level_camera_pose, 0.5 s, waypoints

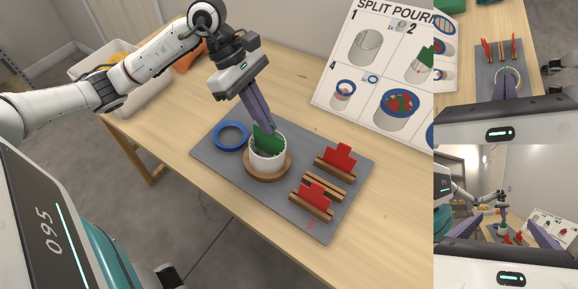R 173 261 -14, -31 7 95, 95 -1 32, 128. L 58 462 375, 41 85 -34, -64 0 -77, 2. Base. Camera 1424, -10 80 59, 99 12 0
R543565247469507595595499532128 L514616344541585466436500423002 B500500500

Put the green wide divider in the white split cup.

L514627344541585466436500423017
